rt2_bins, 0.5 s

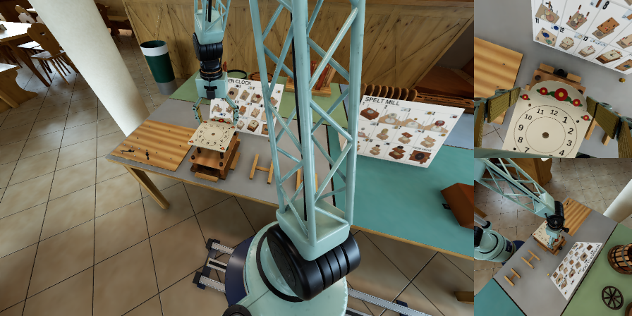R 667 -68 153, -1 -1 -100, -57 -82 1, 161. Base. Head -30 50. Camera 46 172 671, 55 -32 -77, -50 -87 0

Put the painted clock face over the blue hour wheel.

0 128 129 110 128 128 128 47 128 128 128 128 128
